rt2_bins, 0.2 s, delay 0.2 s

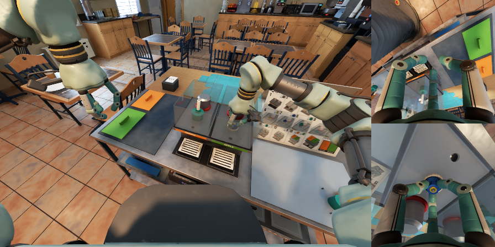R 499 -221 208, 0 0 -100, 27 96 0, 19, tips 0 -18 146, 16 8 145, -15 7 145. L 408 253 365, 1 0 -100, 37 93 0, 30, tips 0 23 147, 20 -11 147, -20 -12 147. Base. Camera 107 0 615, 69 0 -72, 0 -100 0

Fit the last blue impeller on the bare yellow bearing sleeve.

0 128 128 128 128 128 128 210 128 121 130 136 133 131 119 134 131 128 128 128 128 128 128 201 128 128 128 128 128 128 128 128 128 128 128 128
